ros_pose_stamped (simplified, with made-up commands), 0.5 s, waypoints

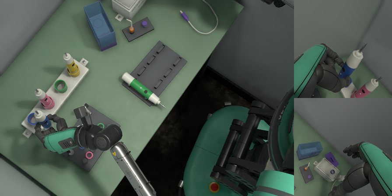R 575 -224 354, 0 0 -100, 100 0 0, 96, tips 15 -12 123, 21 106 124, 4 106 125, -13 107 122, -28 104 102. L 689 254 175, 74 -33 -58, -43 -90 -4, 13, tips 14 -27 124, 15 -64 126, 7 -45 62, -10 -43 56, -22 -42 51. Base. Camera 344 348 1309, 9 -24 -97, -91 -42 2
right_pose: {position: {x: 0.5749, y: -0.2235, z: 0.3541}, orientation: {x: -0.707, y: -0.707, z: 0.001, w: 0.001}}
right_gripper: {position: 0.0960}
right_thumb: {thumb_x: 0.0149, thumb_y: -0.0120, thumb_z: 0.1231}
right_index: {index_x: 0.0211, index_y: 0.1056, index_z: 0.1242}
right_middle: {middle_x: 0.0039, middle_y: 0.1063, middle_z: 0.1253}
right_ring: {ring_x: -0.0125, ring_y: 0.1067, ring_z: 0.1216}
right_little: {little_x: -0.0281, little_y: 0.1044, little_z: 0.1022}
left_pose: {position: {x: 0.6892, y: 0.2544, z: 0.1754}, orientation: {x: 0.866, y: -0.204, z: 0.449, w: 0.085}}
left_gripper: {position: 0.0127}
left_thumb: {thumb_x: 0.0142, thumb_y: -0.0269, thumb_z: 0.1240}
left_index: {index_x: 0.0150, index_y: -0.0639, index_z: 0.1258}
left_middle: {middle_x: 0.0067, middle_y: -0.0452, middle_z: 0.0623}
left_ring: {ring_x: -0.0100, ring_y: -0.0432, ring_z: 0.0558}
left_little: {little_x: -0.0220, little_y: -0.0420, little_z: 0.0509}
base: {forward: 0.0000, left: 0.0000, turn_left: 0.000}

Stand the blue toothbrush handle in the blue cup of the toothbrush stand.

right_pose: {position: {x: 0.5748, y: -0.2236, z: 0.3541}, orientation: {x: -0.707, y: -0.707, z: 0.001, w: 0.001}}
left_pose: {position: {x: 0.7121, y: 0.2701, z: 0.1626}, orientation: {x: 0.870, y: -0.175, z: 0.451, w: 0.094}}
left_gripper: {position: 0.0000}
left_thumb: {thumb_x: 0.0160, thumb_y: -0.0412, thumb_z: 0.1203}
left_index: {index_x: 0.0172, index_y: -0.0492, index_z: 0.1214}
left_middle: {middle_x: 0.0067, middle_y: -0.0453, middle_z: 0.0623}
left_ring: {ring_x: -0.0101, ring_y: -0.0434, ring_z: 0.0556}
left_little: {little_x: -0.0214, little_y: -0.0412, little_z: 0.0508}
base: {forward: 0.0001, left: 0.0000, turn_left: 0.000}
